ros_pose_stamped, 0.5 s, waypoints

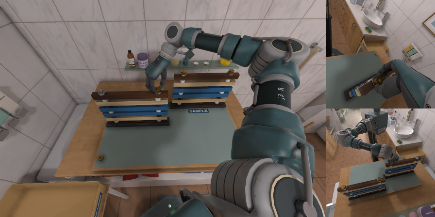R 506 -257 1145, 0 -1 -100, -7 100 -1, 19, tips 14 30 124, 24 63 125, 6 64 125, -10 40 60, -21 40 54. Base. Head -32 50. Camera 120 -47 1519, 55 -34 -76, -53 -85 0
pose: {position: {x: 0.5058, y: -0.2573, z: 1.1452}, orientation: {x: -0.033, y: 0.999, z: -0.004, w: 0.002}}
gripper: {position: 0.0187}
thumb: {thumb_x: 0.0143, thumb_y: 0.0299, thumb_z: 0.1240}
index: {index_x: 0.0236, index_y: 0.0635, index_z: 0.1251}
middle: {middle_x: 0.0064, middle_y: 0.0639, middle_z: 0.1247}
ring: {ring_x: -0.0096, ring_y: 0.0400, ring_z: 0.0596}
little: {little_x: -0.0212, little_y: 0.0397, little_z: 0.0542}
base: {forward: 0.0000, left: 0.0000, turn_left: 0.000}
head: {pan: -0.559, tilt: 0.865}

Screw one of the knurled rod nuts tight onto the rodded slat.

pose: {position: {x: 0.5049, y: -0.2574, z: 1.1465}, orientation: {x: 0.440, y: 0.898, z: -0.004, w: 0.006}}
gripper: {position: 0.0031}
thumb: {thumb_x: 0.0183, thumb_y: 0.0549, thumb_z: 0.1150}
index: {index_x: 0.0216, index_y: 0.0525, index_z: 0.1211}
middle: {middle_x: 0.0054, middle_y: 0.0519, middle_z: 0.1197}
ring: {ring_x: -0.0105, ring_y: 0.0418, ring_z: 0.0562}
little: {little_x: -0.0213, little_y: 0.0410, little_z: 0.0515}
base: {forward: 0.0000, left: 0.0001, turn_left: 0.000}
